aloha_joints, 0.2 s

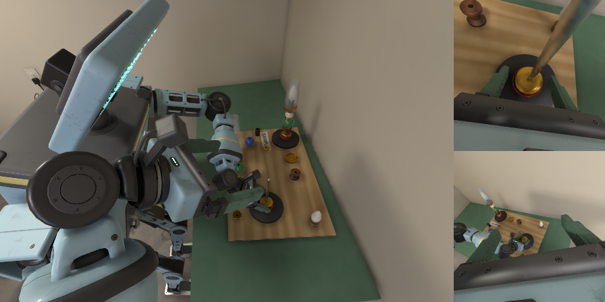R joints 114 52 -30 130 -94 95 44, 412 -199 1322, 74 44 -50, 51 -86 0, 110. L joints 96 16 -108 103 -160 77 101, 527 11 826, 72 -6 -69, -8 -100 0, 72. Torso joints 441. Base. Camera 419 -413 1598, -3 68 -74, 100 -4 -8
[1.672, 0.276, -1.881, 1.796, -2.786, 1.342, 1.769, 0.66, 1.986, 0.909, -0.520, 2.267, -1.632, 1.658, 0.771, 1.00, 0.441, 0.000, 0.000, 0.000]

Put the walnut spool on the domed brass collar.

[1.706, 0.288, -1.848, 1.848, -2.744, 1.383, 1.749, 0.66, 1.986, 0.909, -0.519, 2.267, -1.632, 1.658, 0.771, 1.00, 0.441, 0.000, 0.000, 0.000]
